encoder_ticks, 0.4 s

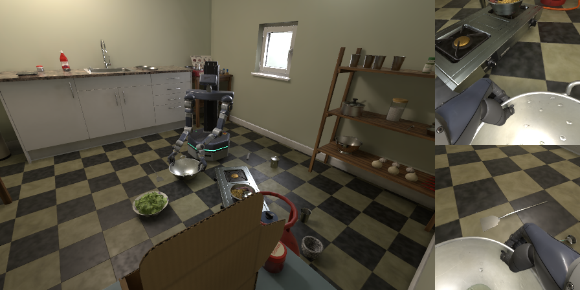R joints 10 13 -8 68 -21 -59 109, 537 -286 108, 46 27 -85, 0 -95 -31, 0, tips 16 37 123, 21 49 124, 3 47 121, -13 48 121, -28 50 109. L joints -31 33 6 41 -32 -58 124, 588 15 108, 35 -41 -84, -30 -90 31, 0, tips 16 -39 124, 21 -51 126, 3 -48 122, -13 -47 122, -27 -49 109. Torso joints 16. Base. Camera 2266 421 1241, -89 -12 -44, -15 99 3
2159,2201,1957,2817,1804,1374,3288,0,16,37,123,21,49,124,3,47,121,-13,48,121,-28,50,109,1694,2426,2112,2518,1687,1387,3458,0,16,-39,124,21,-51,126,3,-48,122,-13,-47,122,-27,-49,109,16,0,0,2048

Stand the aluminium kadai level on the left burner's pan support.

2163,2199,1963,2871,1817,1329,3257,0,21,80,96,19,26,110,5,40,117,-13,48,121,-28,50,109,1691,2412,2116,2590,1701,1337,3423,0,22,-83,94,18,-21,109,5,-42,118,-13,-47,122,-27,-49,109,16,0,0,2048
